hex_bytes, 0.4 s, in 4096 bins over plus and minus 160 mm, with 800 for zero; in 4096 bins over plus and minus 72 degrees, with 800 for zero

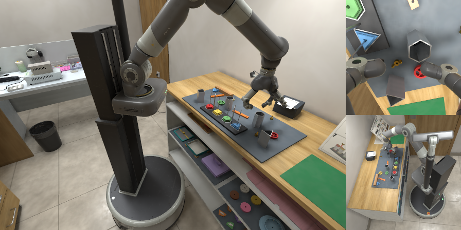R 409 470 722, 1 100 0, 98 -1 18, 48, tips 0 -37 158, 30 124 157, 0 35 160, -30 125 157. Base. Camera 605, -1 58 82, 100 2 0

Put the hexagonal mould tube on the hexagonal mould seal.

80595B928810803794AE68008008008008008008008008008008008008008007FF
